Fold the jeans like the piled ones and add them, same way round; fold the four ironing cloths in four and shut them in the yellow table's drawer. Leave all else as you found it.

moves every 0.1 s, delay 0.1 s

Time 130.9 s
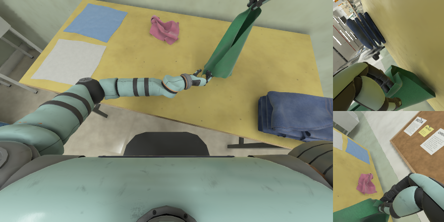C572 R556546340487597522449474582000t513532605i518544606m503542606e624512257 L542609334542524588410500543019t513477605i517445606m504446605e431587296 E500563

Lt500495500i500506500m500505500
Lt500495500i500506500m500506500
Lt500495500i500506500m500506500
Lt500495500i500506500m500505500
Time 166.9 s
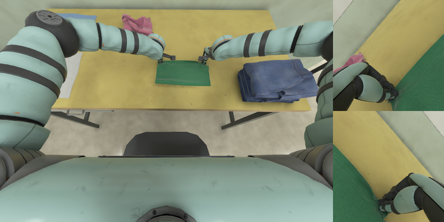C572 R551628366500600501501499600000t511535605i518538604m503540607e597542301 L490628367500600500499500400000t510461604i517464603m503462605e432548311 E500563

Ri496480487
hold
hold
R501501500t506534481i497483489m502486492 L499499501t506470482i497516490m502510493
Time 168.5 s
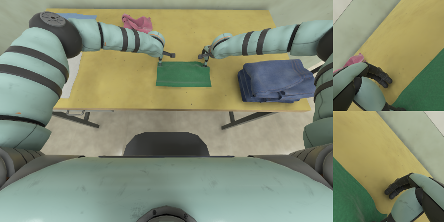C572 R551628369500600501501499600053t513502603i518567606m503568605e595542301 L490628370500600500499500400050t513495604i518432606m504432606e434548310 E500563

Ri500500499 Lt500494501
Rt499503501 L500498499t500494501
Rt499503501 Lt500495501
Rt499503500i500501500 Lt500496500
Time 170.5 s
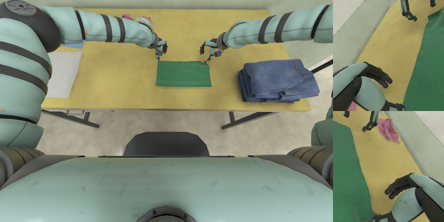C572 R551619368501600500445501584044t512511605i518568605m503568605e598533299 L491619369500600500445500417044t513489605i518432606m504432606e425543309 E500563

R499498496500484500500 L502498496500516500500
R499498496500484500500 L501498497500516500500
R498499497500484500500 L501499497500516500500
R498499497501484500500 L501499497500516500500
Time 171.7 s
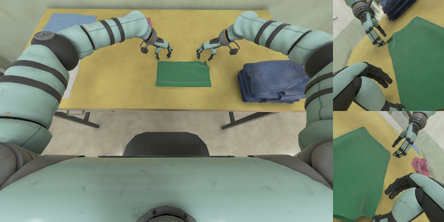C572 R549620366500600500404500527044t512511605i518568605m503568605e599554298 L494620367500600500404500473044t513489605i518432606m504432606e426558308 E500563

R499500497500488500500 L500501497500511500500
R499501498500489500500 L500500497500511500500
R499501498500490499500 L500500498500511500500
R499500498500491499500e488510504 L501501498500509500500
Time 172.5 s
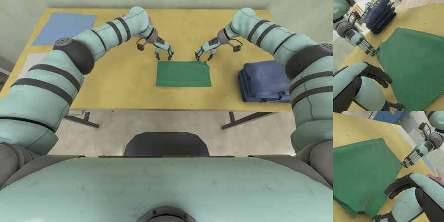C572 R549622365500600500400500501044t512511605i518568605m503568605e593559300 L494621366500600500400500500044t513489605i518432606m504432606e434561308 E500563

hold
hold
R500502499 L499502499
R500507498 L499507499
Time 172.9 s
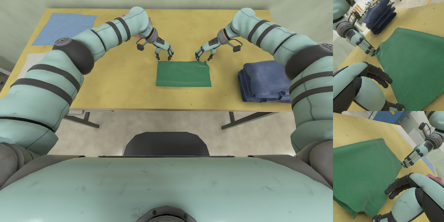C572 R549622365500600500400500501044t512511605i518568605m503568605e593559300 L494621366500600500400500500044t513489605i518432606m504432606e434561308 E500563

R500510498 L499510498500501499500
R501511499 L499510498
R501508498 L499507498
R500502498 L499502498
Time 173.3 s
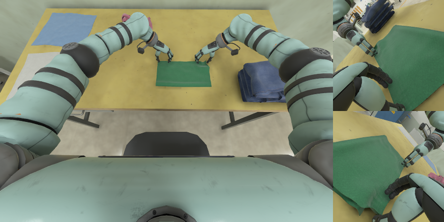C572 R550627365500600500400500501044t512511605i518568605m503568605e591562300 L494626366501600499400501501044t513489605i518432606m504432606e436564307 E500563

hold
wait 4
L500497498
hold
hold
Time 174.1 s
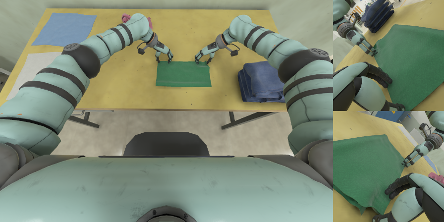C572 R550627365500600500400500501044t512511605i518568605m503568605e591562300 L494627366501600500400501500044t513489605i518432606m504432606e437565307 E500563

hold
R499500498 L499499498
R499501498 L499502498
R500501498 L499503498
R500502498500500500500 L499503498
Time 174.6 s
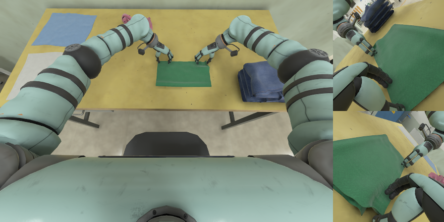C572 R550628365500600500400500501044t512511605i518568605m503567605e591562301 L494628366501600500400501500044t513489605i518432606m504432606e437565307 E500563

L499503498
hold
L499503498500500500500
R500501499 L499502498
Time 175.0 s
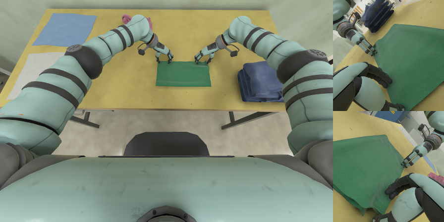C572 R550628366499600501400499501044t512511605i517568605m503567605e590563301 L494628367501600500400501500044t513489605i517432606m504432605e438566308 E500563

Ri501500501
Lm499500500
R500501499
Li501500500
Li501500500
Li501500499
Ri500499500 Lt500499500i500501500m500501500
R499501499t500505500i500495500m500495500 Lt500495500i500505500m500505500
R498501499 L501501499
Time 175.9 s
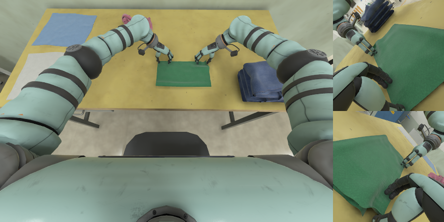C572 R550628366499600500400499501044t512511605i518567606m503567605e590563301 L494628367501600500400501500044t513489605i518433605m503432605e438566307 E500563

R498501499t500505500i500495500m500495500 L502501499i500505500m501505500
R498501499t500505500i500494500m500495500 L502502498t500495500i500505500m501505500
R498501499t500505500i500493500m500495500 L502502498i500505500m500505500
R498501499t500505500i500493500m500495500 L502501498i500505500m500505500
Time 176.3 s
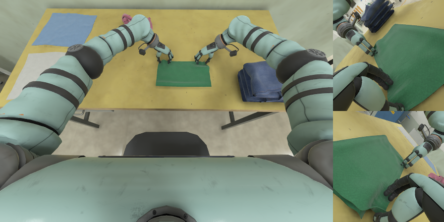C572 R549628366499600500400499501034t513516605i518563606m503562605e590563301 L495628367501600500400501500037t512487605i518437605m504438605e439565307 E500563

R498501499t500505500i500493500m500495500 L502501498t500495500i500505500m500505500
R498502499t500505500i500492500m500495500 L502501498t500495500i500505500m500505500
R498501499t500505500i500492500m500495500 L502501498t500494500i500505500m500505500
R499501499t500505500i500492499m500495500 L502500499t501494500i500505500m500505500
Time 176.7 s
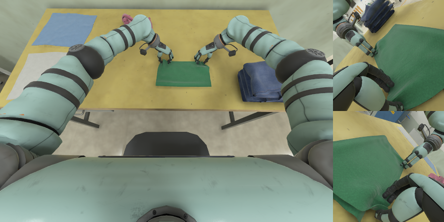C572 R547628366499600500400499501022t513521605i518557606m504556605e590563301 L497628367501600500400501500028t512484605i518443605m504444605e440565307 E500563

R498502499t500506500i500491499m500495500 L502501499t501494500i500506500m500505500
R498501499t500506500i500491499m500495500 L502501498t500494500i500506500m500505500
R498501498t500506500i500498500m500495500 L502501498t500494500i500506500m500506500
Rt500506500i500499499m500495500 L502501498t500494500i500507500m500506500
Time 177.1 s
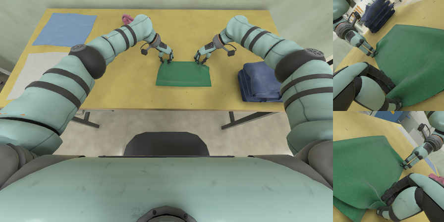C572 R546627366499600500400499501010t513527605i518550606m504550605e589563302 L498627367501600500400501500018t513479605i518448606m503449606e441565307 E500563

R499502499t500507499m500494499 L502501498t500493500i500507500m500506500
R498502499t500508499m500494499 L502501498t500493499i500507499m500506499
Rt500508499m500494500 Lt500492499i500508498m500506499
Ri500499500m500499500 Lt500497499i500508498m500507499
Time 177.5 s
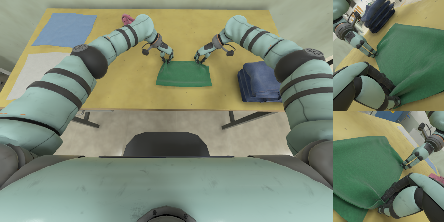C572 R545628366500600500400500501004t512531605i518549605m503546606e589563302 L499627367501600500400501500008t512475605i518454606m503455606e442565307 E500563

R499502499t502518493i499490496m500494497 Lt500495499i499504499m500503499
R500502499500500500500t504530485i498481492m501489494 Lt502481494i498512495m501506497
Rt506536479i498476489m501486493 Lt504468487i497520490m501509494
Ri497478489 Lt505462480i497526486m501512492
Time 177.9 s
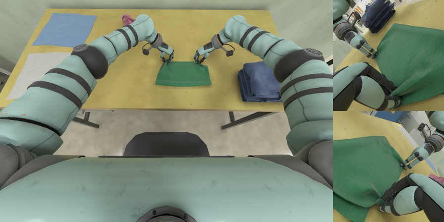C572 R545628366499600501400499501000t512534605i519547605m503546605e589563302 L499627367501600500400501500005t512474605i518455606m503458606e443565307 E500563

Lt504468482i497524487
hold
hold
Lt504468482m501512493
hold
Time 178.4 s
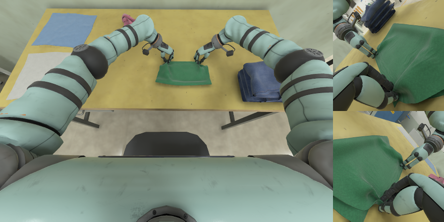C572 R545628366499600501400499501000t513533605i519545605m504546606e589563302 L499628367501600500400501500000t514468604i518458606m504458605e443565307 E500563

R500499496 L498498497i497524486
R501492492499500501500 L498491493500500499500
R501485489i497480489 L498484488500500498500
R500480486500500501500t505536479 L498480484
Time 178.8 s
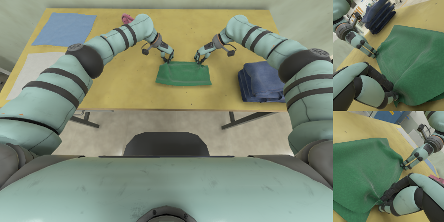C572 R545626363498600500400498501000t512533605i519545605m504546606e591562300 L499625364502600500400502500000t514467604i518458606m503459605e439565307 E500563

R500479483500500501500 L498479482501500499500
R500479481500500501500 L498479480
R500479480501500501500 L498479478501500499500
R500480478502500500500 L498480477
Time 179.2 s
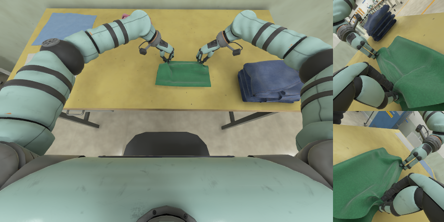C572 R545617357497600501400497501000t512534605i518545605m504546606e600557296 L499617357503600501400503500000t514467604i518458606m503459605e427561307 E500563

R500480476503500500500 L498481475502500500500e480485498
R500480474503499500500 L498481474503500500500e480483498
R500480472503499500500e518484485 L499480473503501500500
R500481472502500500500e517483485 L499480472503501500500
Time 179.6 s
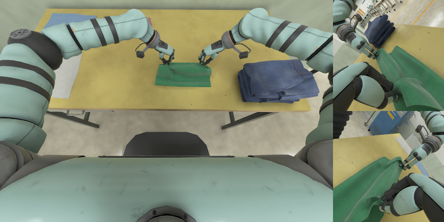C572 R545609347497600506400497500000t512534605i518545605m504546606e610551290 L499609347504600506400504500000t514467604i518458606m503459605e416554306 E500563

R500480472503500500500 L498480472503500500500
R500481472503500500500 L498482471503500500500
R500483471503500500500 L498484470503500500500
R500489469504500500500 L498489469504500500500
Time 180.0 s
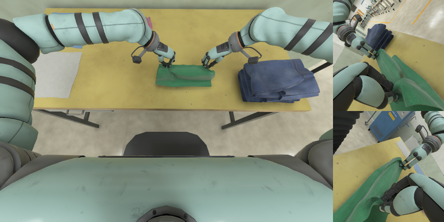C572 R545601335497599511400497500000t512534605i518545605m504546606e617544282 L499601335504599511400504501000t514467604i518458606m503459605e409547304 E500563

R499495468505500500500 L498495468505500500500
R500502469506500500500 L499502468505500500500
R500507471506500500500 L499508470506500500500
R500510472506500500500 L499510472506501501500
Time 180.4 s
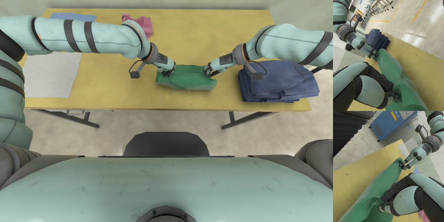C572 R545601322497598519400497501000t512534605i518545605m504546607e623539273 L499600322504598519400504501000t514467604i518458606m503459605e404544302 E500563

R500511474506499500500 L498511474506501501500
R500512476505499499500 L498512476505500500500
R499512478504500499500 L499512478504500500500
R499512481504500500500 L499512481504500500500
